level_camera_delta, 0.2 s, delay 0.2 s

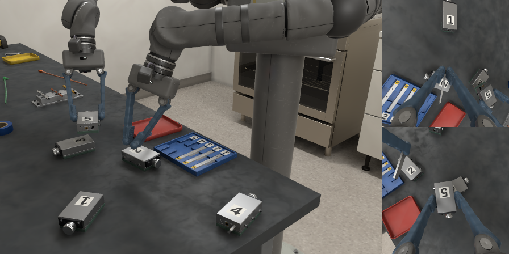R -264 355 860, 6 91 -42, -97 -5 -24, 49. L -130 360 720, -36 91 -20, -88 -27 38, 2. Camera 437, 0 41 91, 100 1 0

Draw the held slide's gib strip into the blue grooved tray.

R405518546502493497491 L522521555492551470498
